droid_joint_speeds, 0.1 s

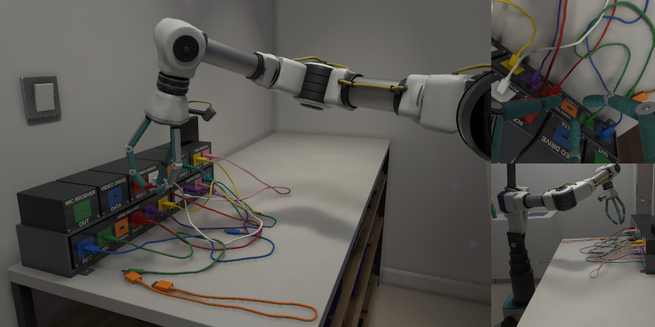R joints 100 33 -74 85 -105 98 131, 678 -111 146, 30 -3 -95, -11 99 -6, 32, tips 0 -23 199, 19 11 199, -17 12 199. Torso joints 248. Base. Camera 199 548 393, 37 -89 -25, -93 -38 -1

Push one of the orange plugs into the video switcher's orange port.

[0.02, -0.36, -0.03, 0.21, -0.07, 0.18, 0.76, 0.81, 0.000, 0.000, 0.000, 0.000, 0.000, 0.000, 0.000, 0.000, 0.000, 0.000, 0.000, 0.000, 0.00]
